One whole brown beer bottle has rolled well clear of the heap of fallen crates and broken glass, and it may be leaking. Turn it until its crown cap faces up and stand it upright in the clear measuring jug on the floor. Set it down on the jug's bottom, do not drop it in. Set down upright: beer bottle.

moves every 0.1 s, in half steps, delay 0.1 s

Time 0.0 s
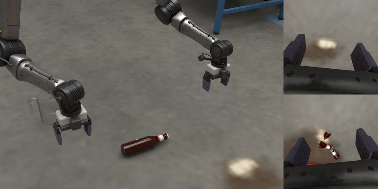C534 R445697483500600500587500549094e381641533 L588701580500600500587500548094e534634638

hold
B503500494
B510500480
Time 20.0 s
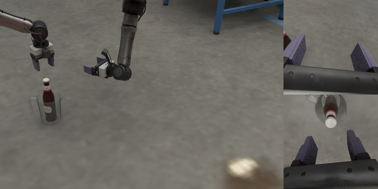C534 R391696606500600500572500569062e324609581 L442702629415505552552500586094e494627639

hold
hold
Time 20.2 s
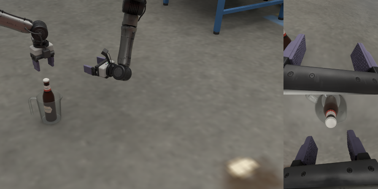C534 R391696606500600500572500569062e325609581 L442702628415505552552500586094e494627639

hold
hold
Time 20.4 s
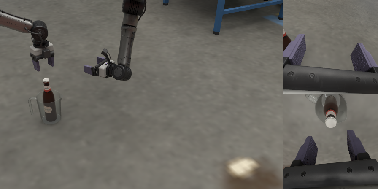C534 R391696606500600500572500569062e325609581 L442702629415505552552500586094e494627639

hold
hold
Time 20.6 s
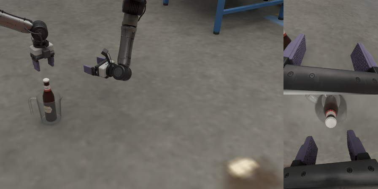C534 R391696606500600500572500569062e325609581 L442702629415505552552500586094e494627639

done
